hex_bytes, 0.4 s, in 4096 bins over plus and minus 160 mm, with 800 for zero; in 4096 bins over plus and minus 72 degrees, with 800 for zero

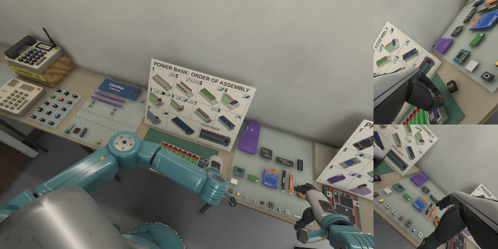R 382 613 76, 0 100 0, 33 0 94, 96, tips 15 -12 123, 21 106 124, 4 106 125. L 126 726 224, -14 99 9, -37 4 -93, 1, tips 15 -35 125, 16 -58 126, 6 -44 67. Base. Camera 1620, 4 86 52, 100 -5 0

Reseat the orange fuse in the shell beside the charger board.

8008008008008008000008008008008008008008008008008D98877A0887801B1CFFF800800800800800800800800800800800800
